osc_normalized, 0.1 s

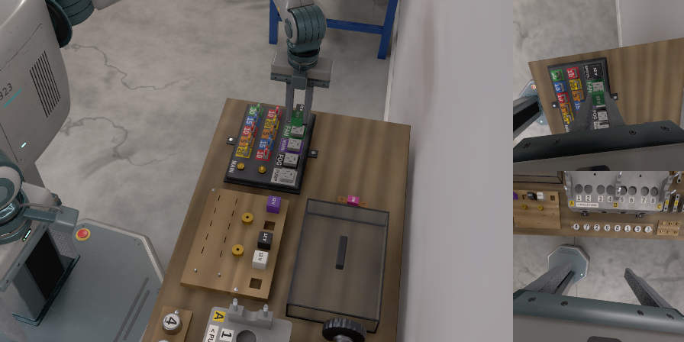R 381 -364 317, 0 0 -100, 0 -100 0, 128. L 575 322 71, 0 -1 -100, 99 11 -1, 27. Camera 798 -664 1085, -20 60 -77, 95 32 0

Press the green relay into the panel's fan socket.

[0.000, 0.000, 0.000, 0.000, 0.000, 0.000, -1.00, -0.003, -0.001, -0.033, -0.002, 0.003, 0.000, 1.00]
